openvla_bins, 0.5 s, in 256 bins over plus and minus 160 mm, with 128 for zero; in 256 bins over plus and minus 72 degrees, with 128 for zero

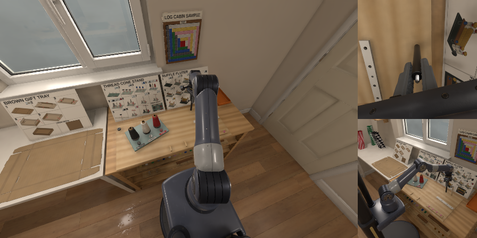R 107 -150 966, 0 62 79, -51 -67 53, 15. Base. Camera 1533, 0 -63 -78

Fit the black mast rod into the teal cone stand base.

99 121 98 128 120 118 17 128 128 128
